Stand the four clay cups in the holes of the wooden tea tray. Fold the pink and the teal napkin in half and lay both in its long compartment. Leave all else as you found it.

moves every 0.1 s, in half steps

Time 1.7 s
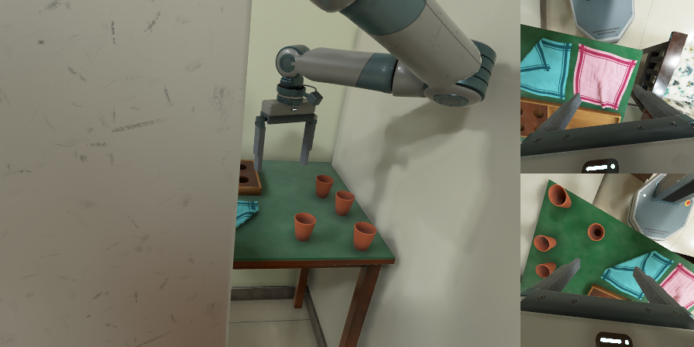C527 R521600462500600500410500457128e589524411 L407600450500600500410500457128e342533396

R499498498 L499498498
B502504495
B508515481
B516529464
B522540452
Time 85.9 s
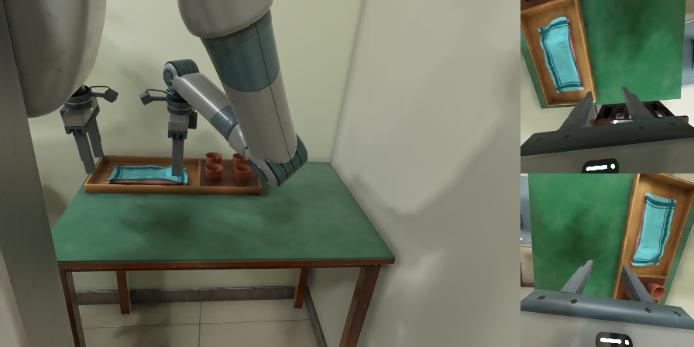C527 R450616480492599513490486598070e512570411 L395616474505599514511513402070e320538420

R499562498e497556499 L499562498e502558499
R499562498e497558499 L499562498e501560497
R498558496e496556502 L499558498e502558499
R498552496e497554503 L501552497e500556500
R499550498e497554503 L499550498e500554500
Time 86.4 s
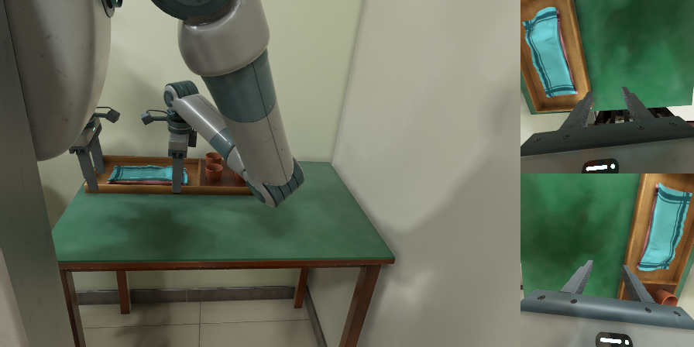C527 R450629479492599513490486598070e512582411 L395628474505599514511513402070e320550420

R499548498e497554503 L499550498e500554500
R499546498e498552505 L499546498e499552503
R499534498e499546507 L499534498e497544503
L499518498
hold
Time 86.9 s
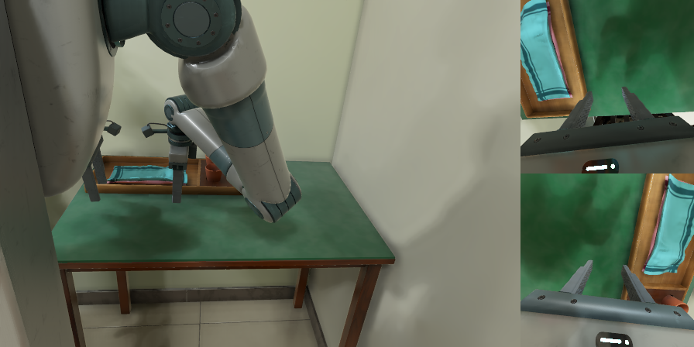C527 R450636480492599513490486598070e512592411 L395636474505599514511514402070e320560420

hold
hold
R497498514498500501493 L500496515499500498493
R494494537494500502480 L500492537497500497479
R489488567491500504500 L499488567493500494500
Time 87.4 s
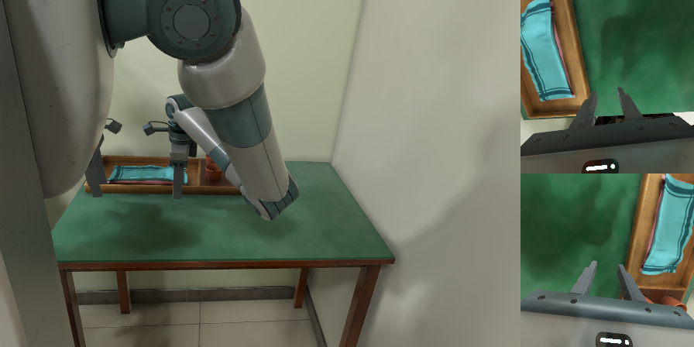C527 R449636483492599512490487599050e511591413 L395636477506599513511512401049e321560421

R483484589488498503489 L500486591491502493490
R480486603486498503500 L500488606488502492500
R479492608487500505495 L500492610488502492495
R481500607489500505500 L497500609491500493500
R483506602491500504500 L497506603493500494500
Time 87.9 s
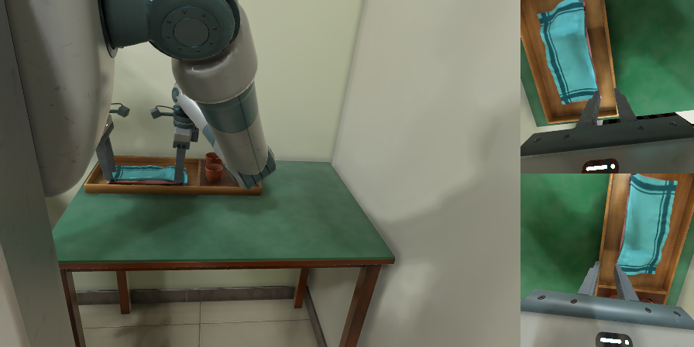C527 R446635505489599502489497599034e499583430 L395635499511599504510503401034e333553430

R484510587493500503500 L497510588494500496500
R487510568 L496510569
R491506542498500501500 L496506543
L498502520500500500497
R498498505 L498500505502500499497
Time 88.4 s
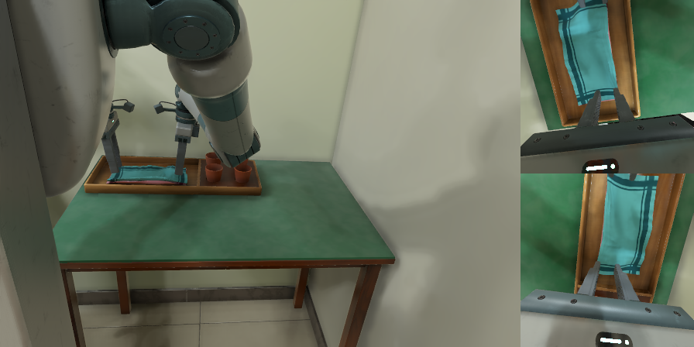C527 R444637516487599498489501599034e490576441 L395637511513599501510500401031e350549435

hold
hold
L498498496
hold
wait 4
L498496494
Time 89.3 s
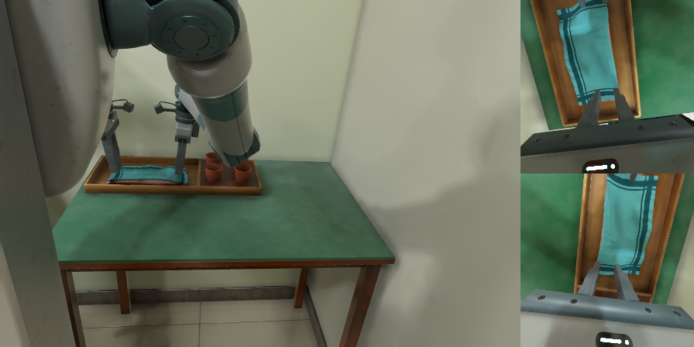C527 R444637516488599498489500599034e490576441 L395637511513599502510500401031e350549435

hold
hold
L498498494
hold
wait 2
R498504496 L500504496
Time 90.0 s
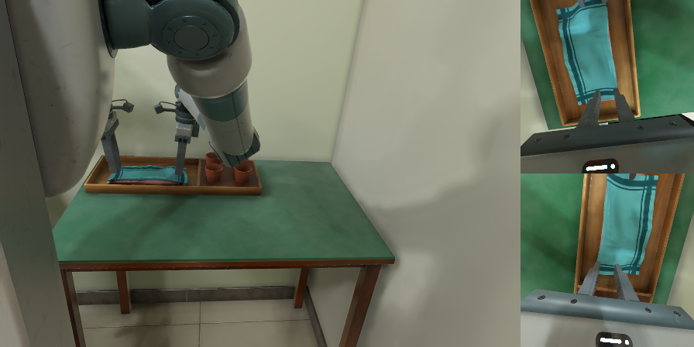C527 R444637516488599498489500599034e490576441 L395637511513599502510500401031e349549435

R498520494 L501520493498500501500
R497536493 L503536490
R497546493 L501546491
R500542494 L500544496
R498530496 L498530496
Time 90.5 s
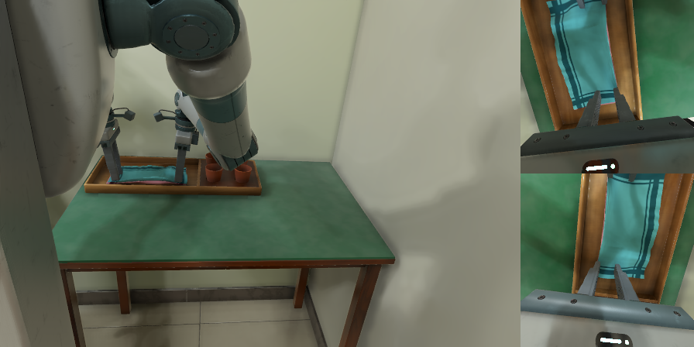C527 R444644516487599498489500599034e489577439 L395644510513599501510499401031e354551435

R498516496502500499497 L498516496
R499504498502500499508 L500508496
R498502496500500500500
L500506496500498500500
hold
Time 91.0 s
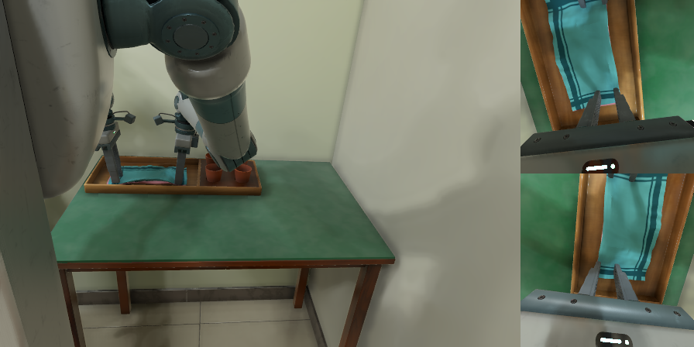C527 R444645515488599499489499599032e488577439 L395645510512599501511500401031e357551435

hold
hold
R498502496500500500494 L500506494500500500494
R498504496 L499504492
R500504494500500500495 L498504490499500498495
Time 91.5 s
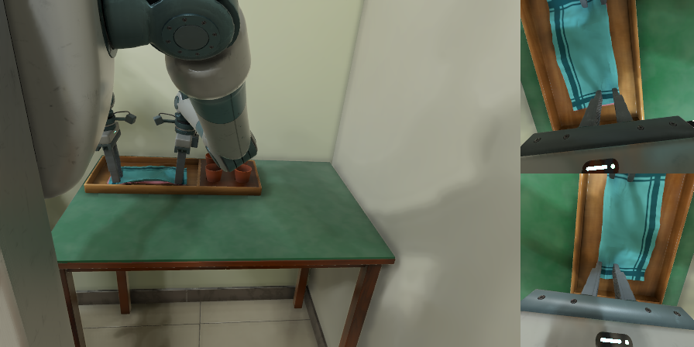C527 R444645516488599499489499599021e488578439 L396645510512599501511500401020e356551435

R500506489 L499506487499500498500
R499506487498500501494 L499506487499500498494
R501506487 L500506485
R501506487498500501494 L498506486500500500495
R501506487 L500506485
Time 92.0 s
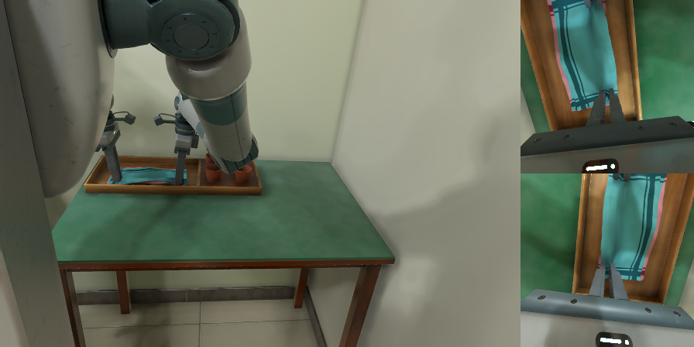C527 R444645514487599499489499599010e489578438 L396645509512599502511500401010e354552434

R501506487499500498497 L498506486498500501497
R501506487 L498506486
R501506487 L498506486499500498495
R501506487498500501500 L498506486
R501506487 L498508486
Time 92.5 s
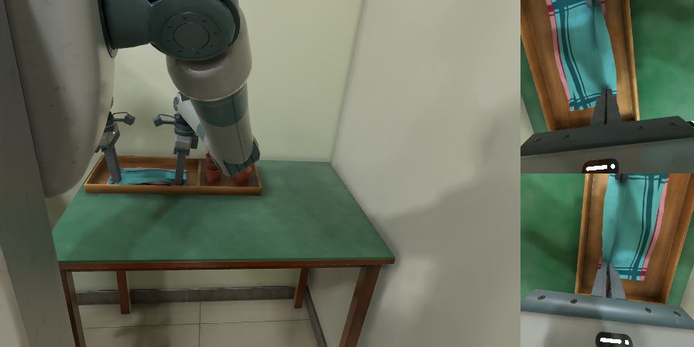C527 R444645513488599500489499599005e490580437 L396645508513599502511500401001e351553433

L499508487
L498508490498500501500
hold
hold
hold
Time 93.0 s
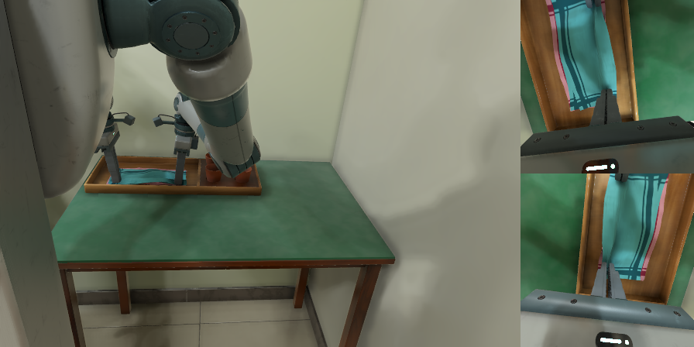C527 R444645512487599500489499599005e490580436 L396645507512599502511500401001e351553433

R501490497502500499500 L498492494503500501500
R500474500504502500500 L496474500506500500500
R500452506509502501495 L495452504511498500500
R500436511512502502500 L493434509513498501500
R500436511512500502500 L495434509512498502500
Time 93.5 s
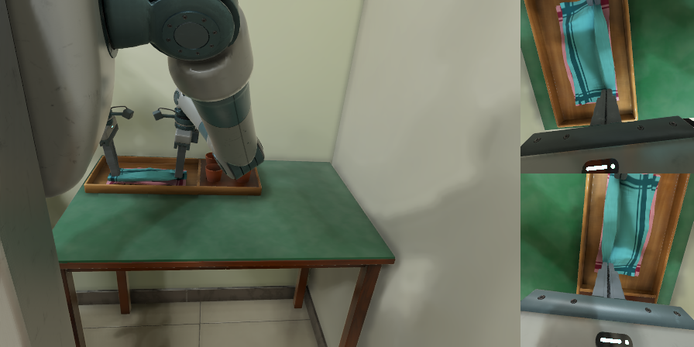C527 R444638514487599505490494599002e493580436 L395638508512599507511506401001e344552433

R499444509509500501500 L496444506511500500500
R500464504506500500500 L497462503506500500500
R499480503
hold
hold
L499498498
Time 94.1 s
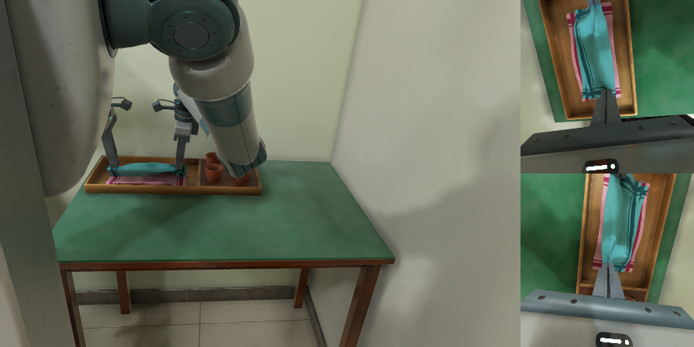C527 R444633515487599508490491599002e494580436 L395633509512599511512510401001e339549433

hold
hold
hold
R500482504504500500500 L497482503503500501500
R499464513507502501500 L496464512507500501500
R497438525512502502500 L496438523512500502500
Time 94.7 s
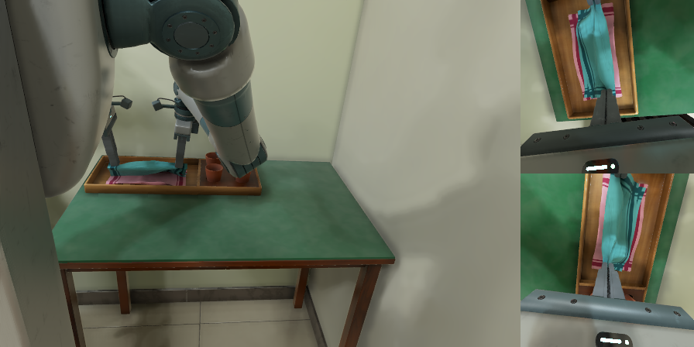C527 R444631516486599510490489599002e494579436 L395631510511599512512511401001e338548434

R495418535514502503500 L497418534516500502500
R495408545518500501500 L496406547518498501500
R495406556520500502500e501464534 L495406556520498502500
R497414571525502503500e499462535 L497414571523498504500
R497426583528502504500e497464534 L497426583527498502500
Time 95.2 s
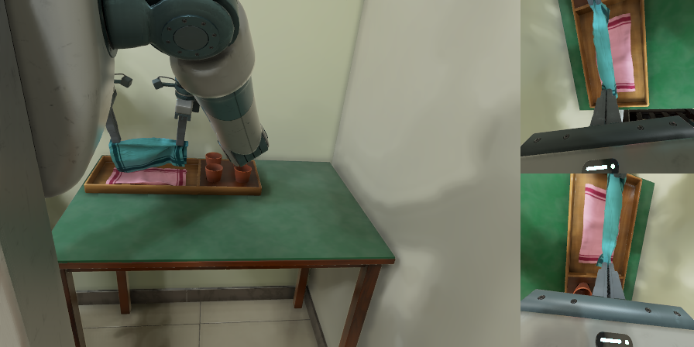C527 R443614526485596522491477597002e495574441 L394614521510596525512523404001e336540437

R500442595529502503500 L500442595529498503500
R502456599529502503500 L502458599528498504500
R501470586525502503500 L503470585523498504500
R501478565520502502500 L501480565519500503500
R500486537 L498486538513500501500
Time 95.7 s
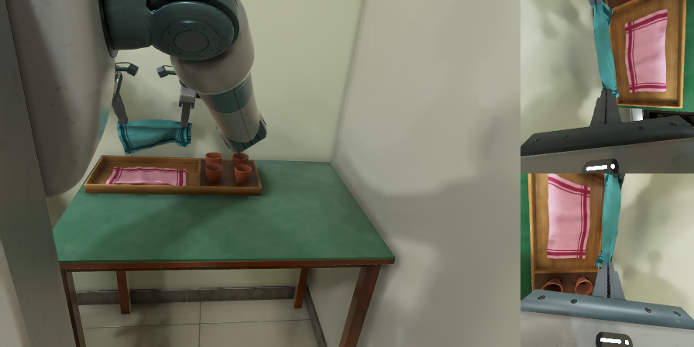C527 R444605545483591538493460591002e493568446 L395605539507591540512539409001e344535440

L498492516
hold
hold
R499498498
hold
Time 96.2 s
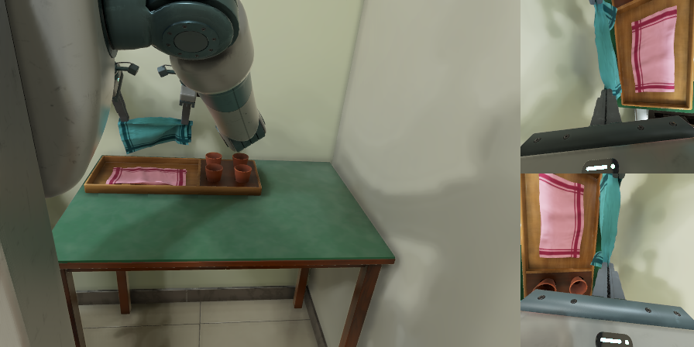C527 R443604547483590541494458590002e493568447 L395604542507590543512542410001e344535440

hold
hold
hold
hold
hold
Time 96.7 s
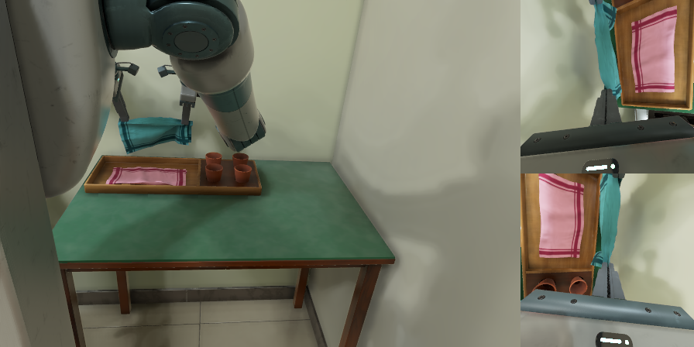C527 R444604547483590541494458590002e493568447 L395604542507590543512542410001e344535440

hold
hold
hold
R500512489 L500504489
R501530482 L502510480
R501548476 L504518472499500498500
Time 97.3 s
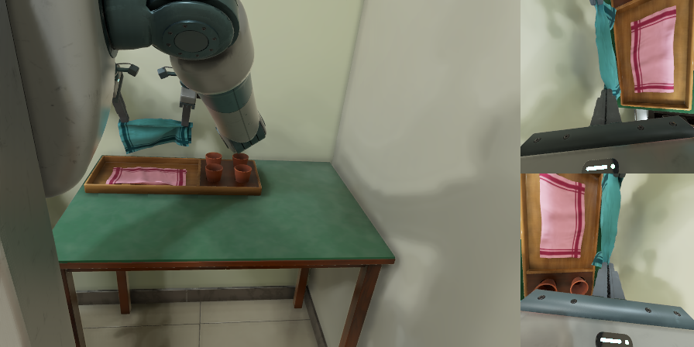C527 R444606546483590541494458590002e493569446 L395605541507590543512542410001e343535440

R500556474500498500500 L505522470
R499562477 L503524471
R498566479e502522480 L504528472501500497500
R496568484501500502500 L505528476
R497568486 L504530479
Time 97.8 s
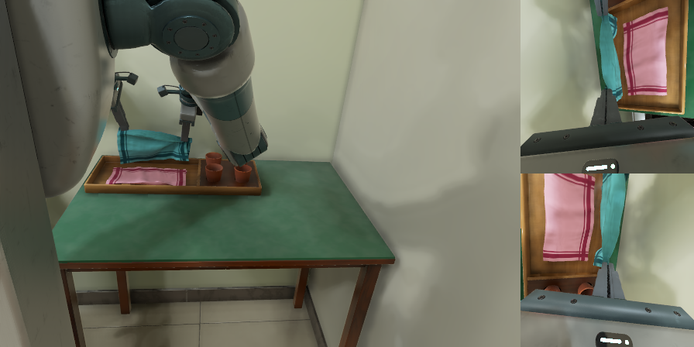C527 R444620542483590540493458590002e494575440 L396611536509590543513542410001e340540438

R496564484502500504500 L502530480499502498500
R495554476 L499532477
R496538463 L494530474
R495520450500500500500 L490528471
R496510443499500498500 L487528473
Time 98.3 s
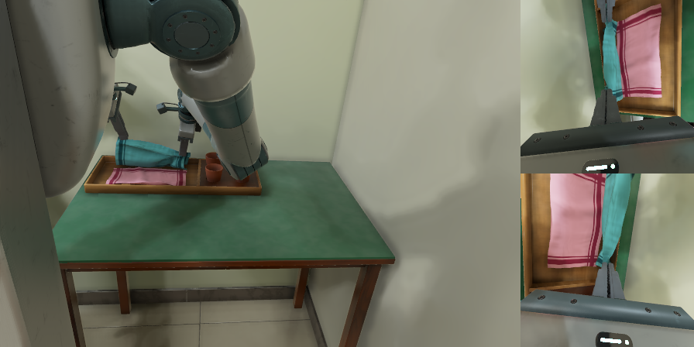C527 R443630537481589541494458590002e495581434 L396618532509590543513542410001e337544436

R494504442 L487530473
R494504442 L488532481
R493506447 L488532487
R495508450e515516474 L491530493
R495508457 L492528497
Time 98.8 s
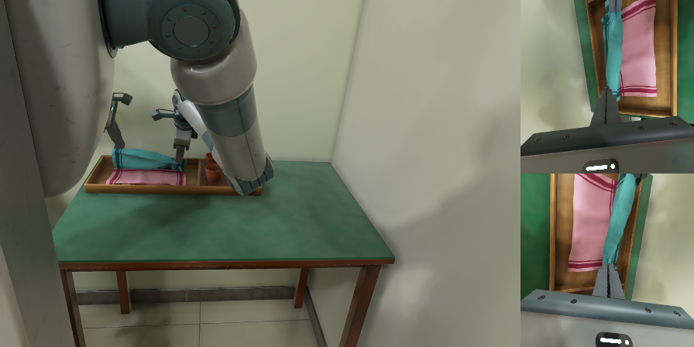C527 R442632526482590540493458590002e499586427 L394624528510590543512542410001e335548433

R497504471 L495518498
hold
hold
R498498496
hold
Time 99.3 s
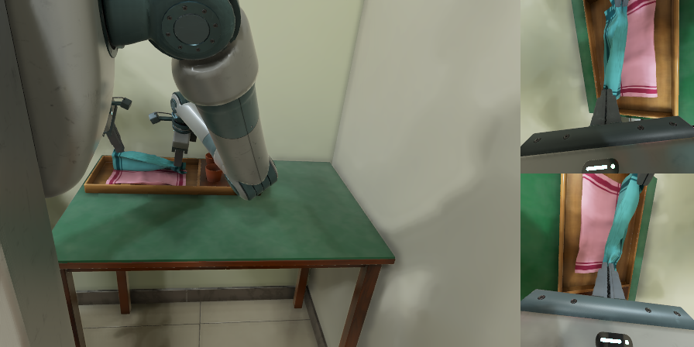C527 R442633522482590540493458591002e500587425 L393627528510590543512542410001e336549433

hold
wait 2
R497500493501500502500 L499498509502498499500
R494502485502500504500 L501500517
R495510476 L502510510503500497500
R497516471 L501520493
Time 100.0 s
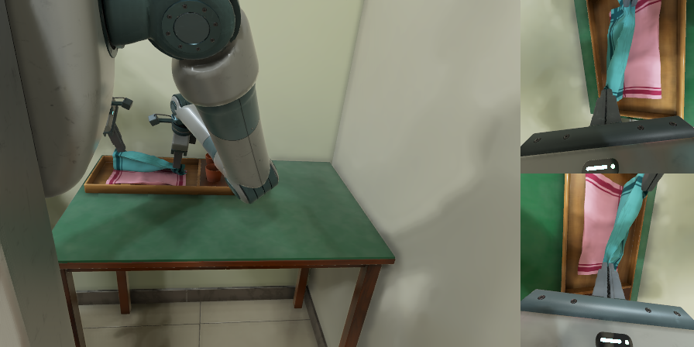C527 R441634520481589541494458590002e501588423 L394628530510589544513542410001e338549433

R499520472 L499528472502500499500
R500520474 L497530460
R501520476499500498500 L497532456501500502500e486530482
R502520480 L498534458499500503500e490530480
R504520483 L499536461
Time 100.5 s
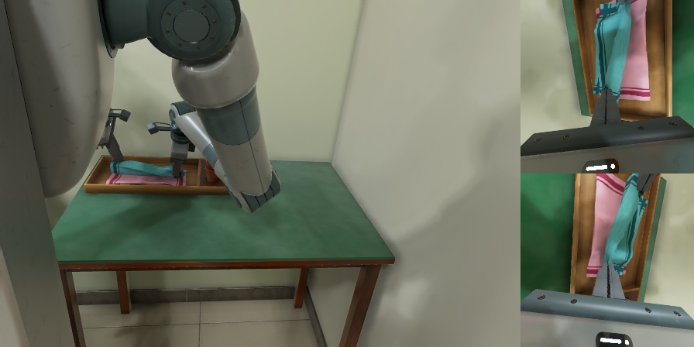C527 R441639515481590540494458590002e502591419 L393635523510589544513543410001e334554430

R505520485501500497500 L498538464
R504518488 L498536468501498502500
R500514489501500497522 L498532473501498502523
R500506489 L499518477
R500498489 L499504483
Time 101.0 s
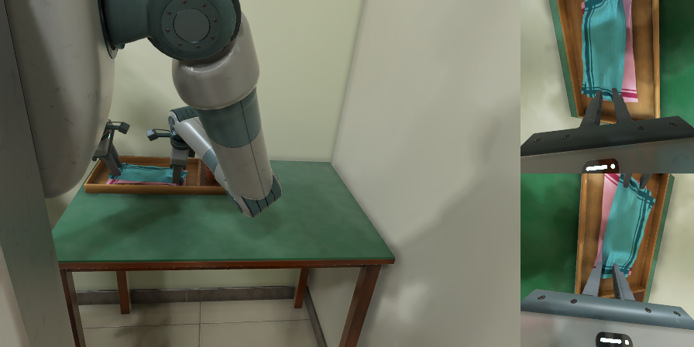C527 R442642513482590541493458590024e502592417 L393641518508589544513543411024e333558427

R501494491 L499496487
hold
hold
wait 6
L500498500
hold
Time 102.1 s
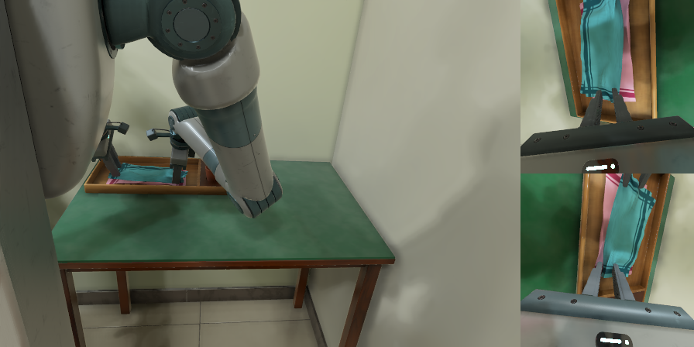C527 R442642513482590541493458590024e503593416 L393641517508589544513543411024e332559426

hold
hold
R498482496 L500482494
R499464492500500500504 L500466489500500500505
R501438487 L501440480498502501500
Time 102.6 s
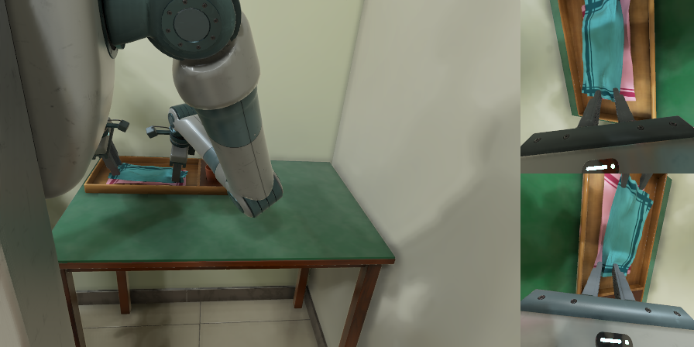C527 R442638512482590541493458590028e503592416 L394638516508589544513543411029e331558426

R502422480497500499512e513484516 L501422471497502499507
R507412465495500498500e517482519 L503414454494502500500
R511414448490500496511e517482519 L502416432487500501511
R516428429482500494500e515486515 L503428408481500501500
R519440414477500492510e512488513 L504440388476500504511
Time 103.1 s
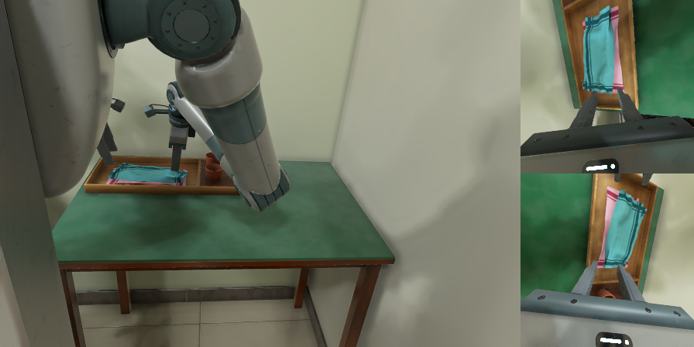C527 R444622503484592535492464593057e507590419 L394622504508592537512536408058e323551427

R522450407475500491500e509490511 L503450376472500505500
R523454404474500489509e518480518 L504454373471500503508
R522456407474500489500e535468527 L504456377471502503500
R521460414475500491504e545456536 L503460386473502502504
R517468430480500493500e542458533 L501468409477500503500
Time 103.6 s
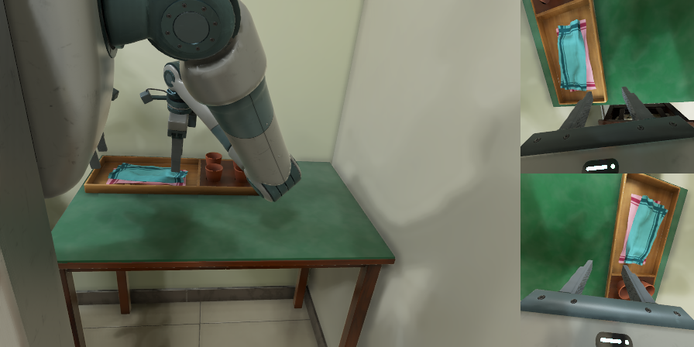C527 R448613485490598519491480598070e512585422 L395613480506598520511519402070e317548426

R513476447483500496500e530468525 L502478432484500502500
Re516480517 L503486460
R504492483
R501496493497500499500 L499496492
hold
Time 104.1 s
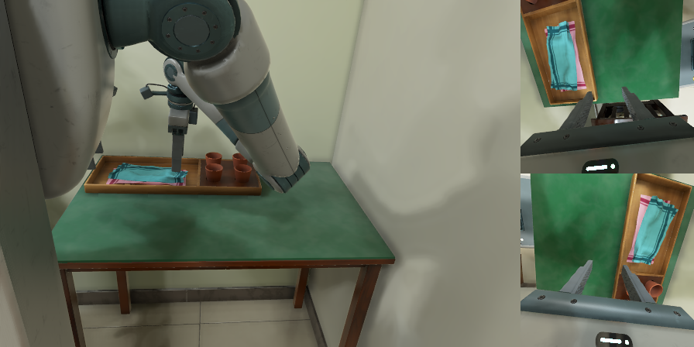C527 R450611480492599513490486599070e517581425 L395611474505599515511514402070e316547426

R498498496
hold
hold
hold
hold
